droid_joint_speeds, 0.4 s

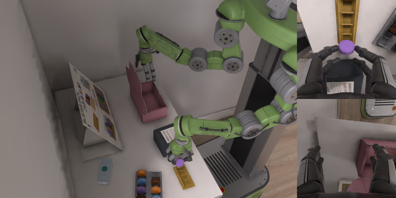R joints 40 -21 91 49 106 164 -24, 386 -450 98, 0 0 -100, 0 100 0, 126, tips 18 -74 147, 18 74 147, -18 74 147, -18 -74 147. L joints -12 -15 78 51 123 149 -55, 489 96 52, -1 -7 -100, 99 -12 0, 37, tips 18 26 147, 18 -27 147, -18 -25 146, -18 24 146. Torso joints 616. Base. Camera 930 678 1192, -31 -62 -72, -89 45 0

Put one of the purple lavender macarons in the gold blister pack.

[0.00, 0.00, 0.00, 0.00, 0.00, 0.00, 0.00, 0.00, 0.000, 0.000, 0.000, 0.000, 0.000, 0.000, 0.000, 0.000, 0.000, 0.000, 0.000, 0.000, 0.48, 0.05, 0.08, -0.10, 0.51, 0.30, -0.39, 0.73, 0.000, 0.003, 0.002, 0.000, -0.003, -0.001, 0.000, -0.003, 0.000, 0.000, 0.003, 0.000, 0.000, 0.000, 0.000, 0.000]
